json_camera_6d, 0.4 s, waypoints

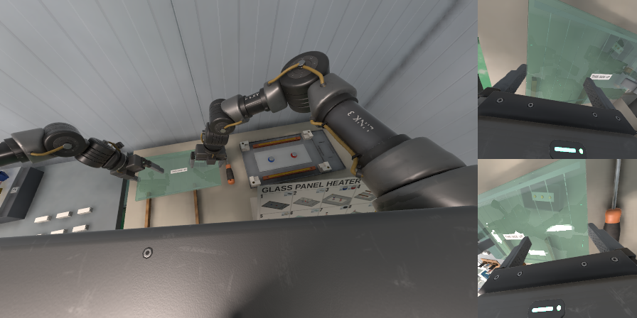R -142 25 697, -32 52 79, 93 0 38, 110. L -379 67 673, 32 42 85, 93 -32 -19, 110. Base. Camera 1551, 0 -49 -87
{"right": {"position": [-0.142, 0.025, 0.697], "rotation": [-0.193, -0.853, 0.485, 0.927, 0.004, 0.375], "gripper": 0.110}, "left": {"position": [-0.379, 0.067, 0.673], "rotation": [-0.197, -0.849, 0.490, 0.927, -0.324, -0.190], "gripper": 0.110}, "base": [0.000, 0.000, 0.000]}

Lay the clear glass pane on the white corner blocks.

{"right": {"position": [-0.148, 0.025, 0.691], "rotation": [-0.195, -0.854, 0.482, 0.920, 0.011, 0.392], "gripper": 0.110}, "left": {"position": [-0.373, 0.064, 0.669], "rotation": [-0.193, -0.853, 0.485, 0.923, -0.326, -0.205], "gripper": 0.110}, "base": [0.015, 0.000, -0.001]}
